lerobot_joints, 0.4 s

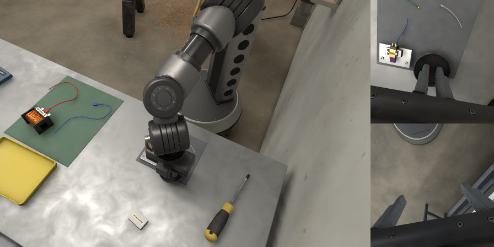R joints 126 -8 -106 91 -68 35 -169, 454 54 194, 0 0 -100, 0 100 0, 110. L joints -64 126 9 54 -48 48 140, 454 720 20, -7 -6 -100, -71 71 1, 14. Torso joints 673. Camera 549 982 651, -23 -52 -82, -94 32 7
{"right_j1.pos": 126.0, "right_j2.pos": -7.7, "right_j3.pos": -106.1, "right_j4.pos": 91.1, "right_j5.pos": -67.6, "right_j6.pos": 35.3, "right_j7.pos": -169.3, "right_grip.pos": 100, "left_j1.pos": -63.7, "left_j2.pos": 126.3, "left_j3.pos": 8.5, "left_j4.pos": 54.1, "left_j5.pos": -47.9, "left_j6.pos": 48.3, "left_j7.pos": 140.3, "left_grip.pos": 13, "t1.pos": 673.4}

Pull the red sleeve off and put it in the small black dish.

{"right_j1.pos": 126.0, "right_j2.pos": -7.6, "right_j3.pos": -106.1, "right_j4.pos": 91.2, "right_j5.pos": -67.6, "right_j6.pos": 35.2, "right_j7.pos": -169.2, "right_grip.pos": 100, "left_j1.pos": -60.4, "left_j2.pos": 126.7, "left_j3.pos": 7.0, "left_j4.pos": 55.1, "left_j5.pos": -50.0, "left_j6.pos": 48.7, "left_j7.pos": 139.2, "left_grip.pos": 13, "t1.pos": 673.5}
